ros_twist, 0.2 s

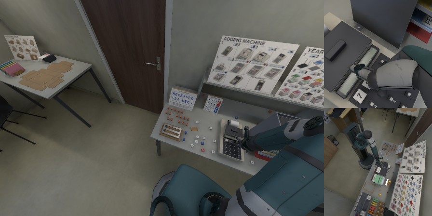R 517 -20 76, 13 55 -82, 35 -80 -48, 0, tips 64 45 113, 21 47 121, 6 38 105. Base. Camera -3 218 851, 46 36 -81, 62 -79 0

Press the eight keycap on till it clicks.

twist: {linear: {x: 0.015, y: 0.001, z: -0.033}, angular: {x: -0.01, y: -0.06, z: -0.02}}
gripper: {position: 0.000}
thumb: {thumb_x: 0.000, thumb_y: 0.000, thumb_z: 0.000}
index: {index_x: 0.000, index_y: 0.000, index_z: 0.000}
middle: {middle_x: 0.000, middle_y: 0.000, middle_z: 0.000}
cmd_vel: {linear: {x: 0.000, y: 0.000}, angular: {z: 0.00}}
